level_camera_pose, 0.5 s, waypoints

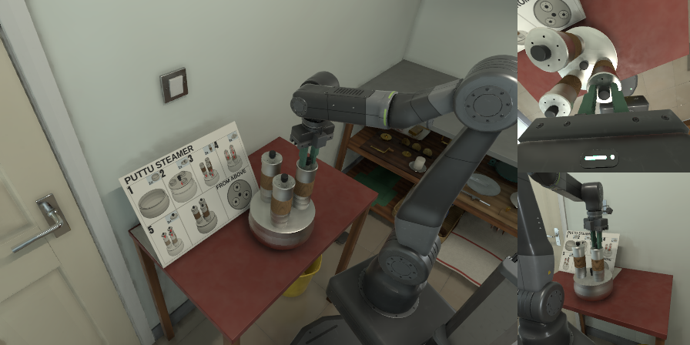R 167 632 758, 0 100 0, 88 0 47, 24. Base. Camera 916, 3 67 74, 100 -4 0
R542658439500600500588500547024 B500500500

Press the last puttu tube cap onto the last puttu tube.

R542653439500600500588500547070
